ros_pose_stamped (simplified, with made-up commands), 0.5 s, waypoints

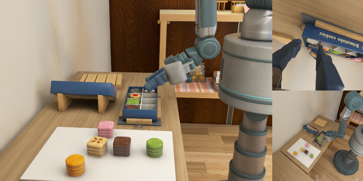R 379 354 66, 74 26 -61, -33 94 0, 49. Base. Camera 39 1263 416, 37 -86 -35, -92 -39 0
pose: {position: {x: 0.3789, y: 0.3538, z: 0.0664}, orientation: {x: -0.153, y: 0.885, z: 0.074, w: 0.433}}
gripper: {position: 0.0493}
base: {forward: 0.0000, left: 0.0000, turn_left: 0.000}

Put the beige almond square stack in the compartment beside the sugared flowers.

pose: {position: {x: 0.3785, y: 0.3748, z: 0.0946}, orientation: {x: -0.147, y: 0.887, z: 0.071, w: 0.433}}
